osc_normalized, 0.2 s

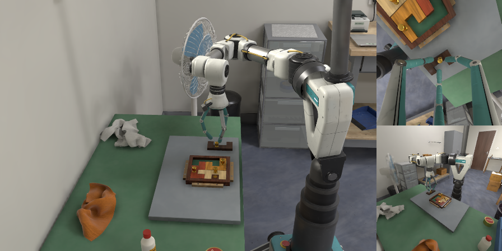R 378 -200 878, 0 0 -100, 28 -96 0, 35, tips 0 -24 199, 21 12 199, -21 12 199. Base. Camera 549 1109 1708, -4 -86 -51, -100 6 -3

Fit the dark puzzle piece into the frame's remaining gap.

[0.000, -0.002, -0.014, 0.000, 0.000, 0.000, 0.59, 0.000, 0.000, 0.000, 0.000, 0.000, 0.000, 0.000, 0.000, 0.000, 0.000, 0.000, 0.000]
